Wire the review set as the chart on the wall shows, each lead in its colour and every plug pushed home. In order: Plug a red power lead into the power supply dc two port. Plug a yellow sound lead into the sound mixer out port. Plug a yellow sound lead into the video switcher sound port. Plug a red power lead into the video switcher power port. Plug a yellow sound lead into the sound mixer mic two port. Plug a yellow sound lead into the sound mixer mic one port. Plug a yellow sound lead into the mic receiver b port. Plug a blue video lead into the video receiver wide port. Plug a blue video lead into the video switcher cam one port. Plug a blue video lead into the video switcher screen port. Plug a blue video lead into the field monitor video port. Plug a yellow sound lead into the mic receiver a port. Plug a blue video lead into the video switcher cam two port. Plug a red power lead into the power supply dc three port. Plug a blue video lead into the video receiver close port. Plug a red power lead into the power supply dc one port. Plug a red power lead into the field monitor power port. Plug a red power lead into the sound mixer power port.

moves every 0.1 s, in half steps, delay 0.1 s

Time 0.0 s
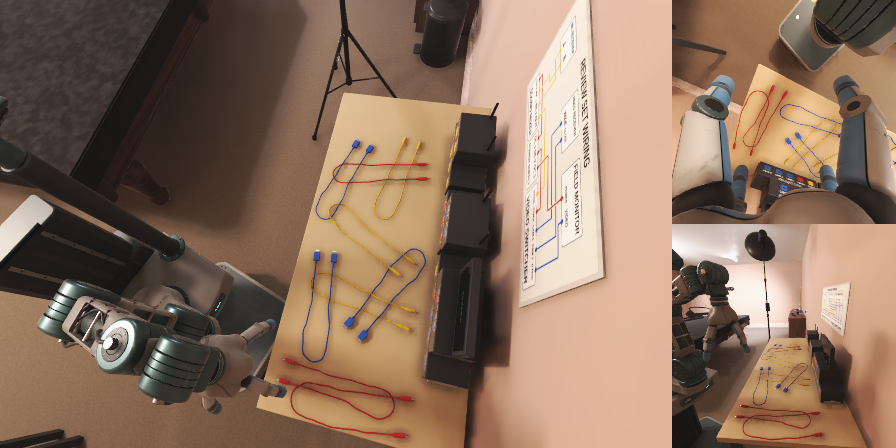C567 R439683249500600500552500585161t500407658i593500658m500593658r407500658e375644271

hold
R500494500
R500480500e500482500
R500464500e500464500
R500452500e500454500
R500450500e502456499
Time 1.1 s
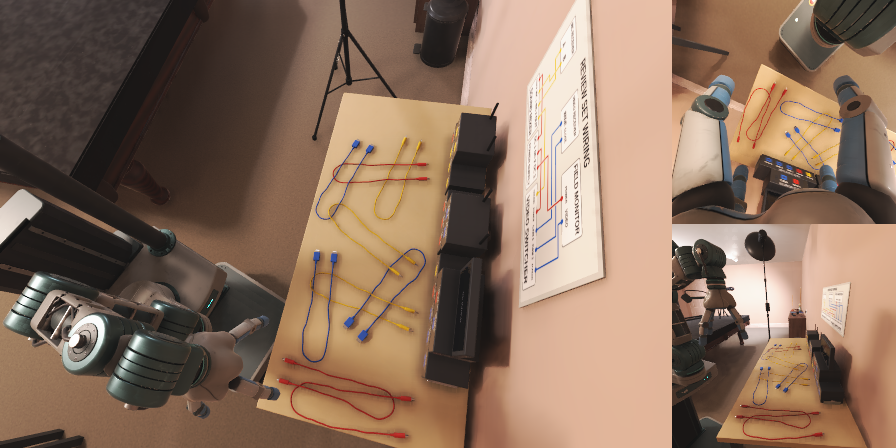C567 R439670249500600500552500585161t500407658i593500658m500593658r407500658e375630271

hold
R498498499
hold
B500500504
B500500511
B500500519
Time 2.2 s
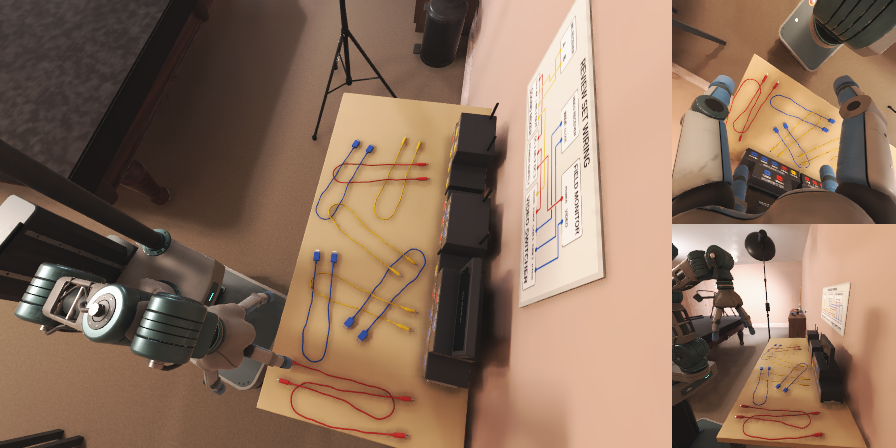C567 R444669264500600500539500592161t500407658i593500658m500593658r407500658e378631277

B500500556
B500500561
B500500566
B500500570
B500500574
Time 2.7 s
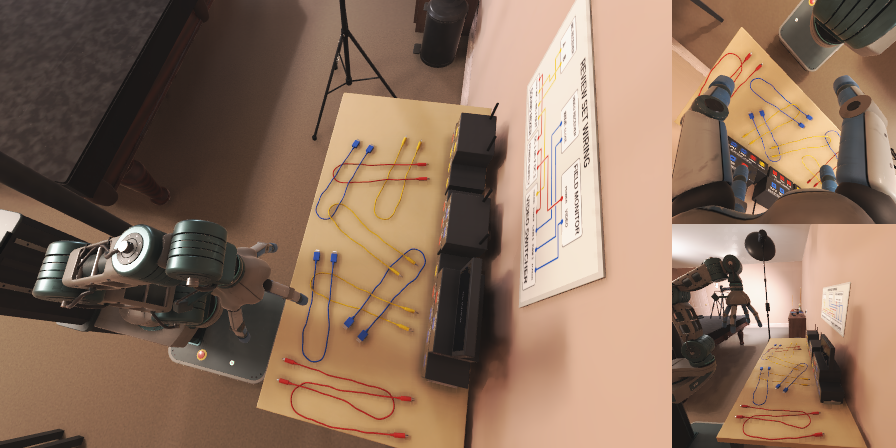C567 R448669290500600500517500599161t500407658i593500658m500593658r407500658e381631287

B500500578
B500500581
B500500582
B500500583
B500500585
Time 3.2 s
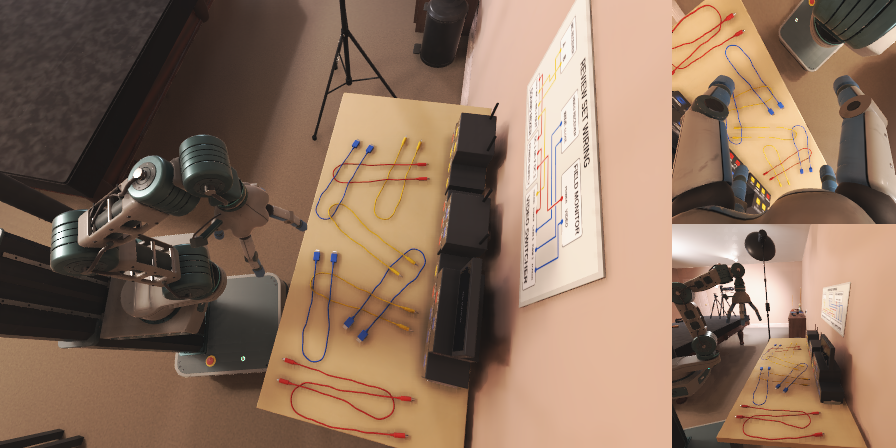C567 R443669324500600500486500599161t500407658i593500658m500593658r407500658e380631301

B500500585
B500500585
B500500583
B500500582
B500500580
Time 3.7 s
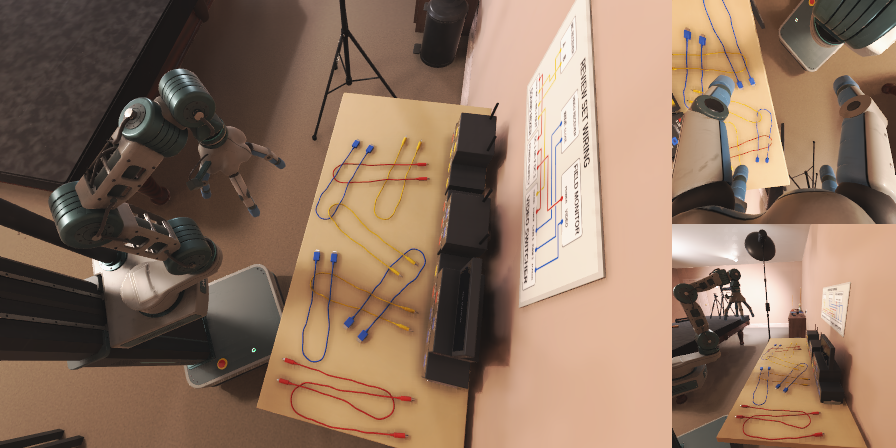C567 R428669356500600500456500590161t500407658i593500658m500593658r407500658e376631315

B500500577
B500500573
B500500569
B500500565
B500500560
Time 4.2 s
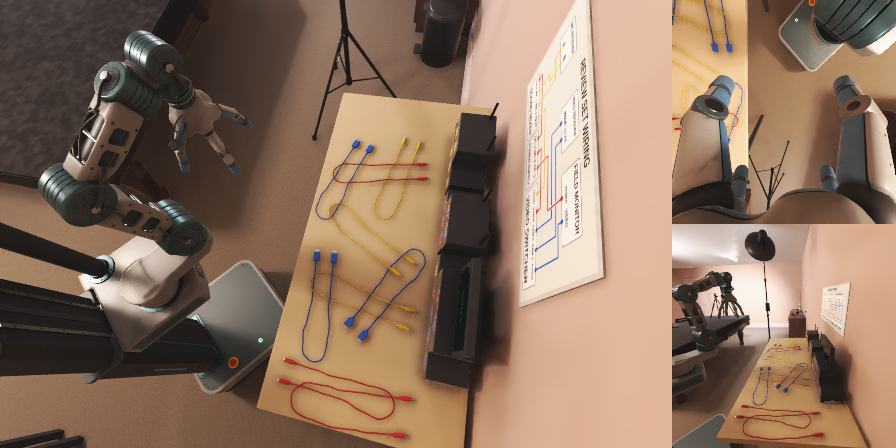C567 R407669379500600500434500575161t500407658i593500658m500593658r407500658e368631325

B500500555
B500500549
B500500542
B500500536
B500500529
